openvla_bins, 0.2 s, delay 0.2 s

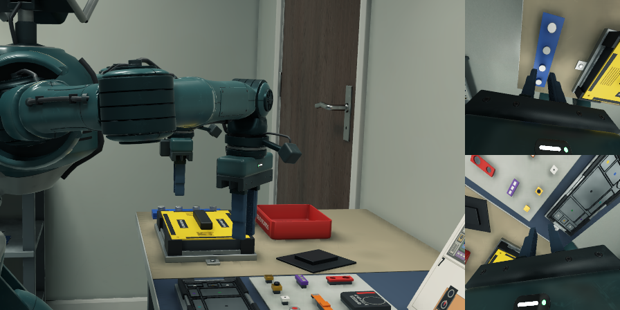R 18 119 1110, -3 99 14, -45 11 -89, 23. L -122 77 1586, -3 99 15, 18 15 -97, 23. Base. Camera 371, 3 -99 -14

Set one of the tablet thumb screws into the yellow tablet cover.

128 128 128 128 128 128 54 128 129 128 128 128 128 54 128 128 128
